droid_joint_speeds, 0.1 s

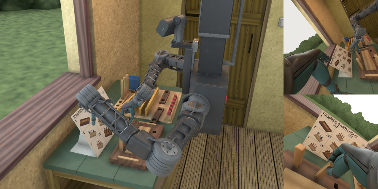R joints 88 36 -103 127 43 -84 102, 440 -54 170, 0 3 -100, 100 -6 0, 14, tips 15 30 124, 23 59 125, 7 60 125, -10 43 56. L joints 97 85 -75 107 128 -68 -37, 470 328 433, 13 -23 -96, -48 84 -26, 96, tips 15 12 123, 21 -106 124, 4 -106 125, -13 -107 122. Torso joints 397. Base. Camera -53 1332 1104, 25 -85 -46, -96 -28 0

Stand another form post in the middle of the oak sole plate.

[0.00, 0.00, 0.00, 0.00, 0.00, 0.00, 0.00, 0.87, -0.010, -0.072, 0.010, 0.003, 0.040, 0.011, -0.002, 0.040, 0.010, 0.000, 0.000, 0.000, 0.00, 0.00, 0.00, 0.00, 0.00, 0.00, 0.00, 0.00, 0.000, 0.000, 0.000, 0.000, 0.000, 0.000, 0.000, 0.000, 0.000, 0.000, 0.000, 0.000, 0.000, 0.000, 0.000, 0.00]
